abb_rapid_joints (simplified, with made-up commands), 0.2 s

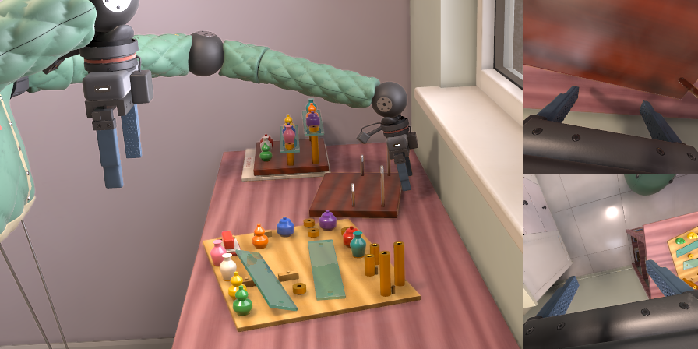R joints 149 87 -125 123 -75 108 -143, 524 -525 1180, 0 0 -100, 0 100 0, 110. L joints 83 43 -98 64 88 -65 13, 1001 428 807, 19 -3 -98, 17 99 0, 100. Torso joints 638. Base. Camera 755 -1461 1463, -6 95 -31, 100 4 -7
T_ROB_R: MoveAbsJ [148.7,87.2,-124.8,122.9,-74.6,108.2,-142.7], v10, fine, tool0;
T_ROB_R: g_MoveTo 110.0;
T_ROB_L: MoveAbsJ [83.2,42.8,-97.8,64.4,88.1,-65.4,12.9], v10, fine, tool0;
T_ROB_L: g_MoveTo 99.8;
Set_torso [638.0];
Set_base [0.0,0.0,0.0];

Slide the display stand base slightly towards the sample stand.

T_ROB_L: MoveAbsJ [82.0,42.5,-97.6,63.8,87.7,-64.4,12.7], v100, fine, tool0;
Set_base [-0.1,0.0,0.0];
